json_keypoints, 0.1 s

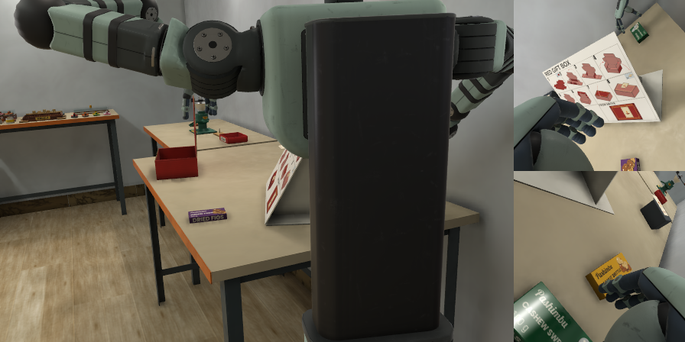R 567 -356 76, -1 0 -100, 92 38 -1, 81, tips 13 -10 103, 18 89 104, 3 90 105, -11 90 102. L 411 250 341, 0 1 -100, -64 77 0, 70, tips 13 2 105, 18 -80 106, 4 -80 105, -11 -81 102. Base. Camera -708 222 470, 97 -9 -25, -10 -99 -5
{"right": {"points": [569.0, -355.5, 195.8, 521.0, -374.7, 76.5, 614.0, -336.4, 75.2], "thumb": [12.6, -10.4, 103.2], "index": [17.9, 88.7, 104.4], "middle": [3.1, 89.8, 105.3], "ring": [-10.9, 90.3, 102.5]}, "left": {"points": [410.6, 249.5, 460.7, 381.8, 284.7, 340.9, 439.2, 215.6, 340.5], "thumb": [12.8, 2.3, 104.5], "index": [17.9, -80.2, 105.8], "middle": [3.6, -80.1, 105.3], "ring": [-10.6, -81.0, 101.9]}, "base": [0.0, 0.0, 0.000]}

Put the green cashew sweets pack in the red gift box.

{"right": {"points": [572.0, -358.3, 178.7, 523.2, -376.1, 59.4, 617.2, -340.4, 58.0], "thumb": [12.6, -10.4, 103.7], "index": [17.8, 88.8, 104.6], "middle": [3.4, 89.3, 105.1], "ring": [-10.8, 89.5, 102.4]}, "left": {"points": [410.4, 249.5, 460.4, 381.9, 284.5, 340.6, 439.0, 215.9, 340.2], "thumb": [12.9, 1.5, 104.6], "middle": [3.7, -80.3, 105.3], "ring": [-10.6, -81.1, 101.9]}, "base": [0.0, 0.1, 0.000]}
